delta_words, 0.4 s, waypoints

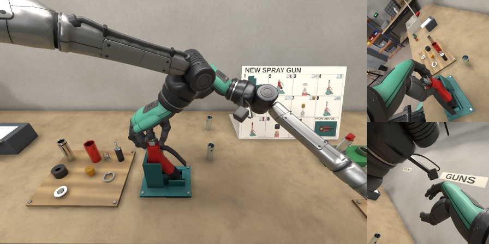R -3 196 445, -76 49 42, -43 -87 25, 45, tips 15 17 124, 23 77 125, 6 77 125, -10 40 66, -22 39 59. L -81 293 306, 1 100 0, 100 -1 -1, 25, tips 15 -26 124, 24 -65 125, 6 -67 125, -10 -42 56, -22 -42 51. Base. Head 0 22. Camera 1207, 0 59 80, 100 0 0

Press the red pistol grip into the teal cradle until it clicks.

R up 1 open 1t500500500i500500500m500500500r500500501l501500500 L up 2 near 1 tipaway 0 close 15t505461483i498518494m500520491r500500500l500500500 B500500500
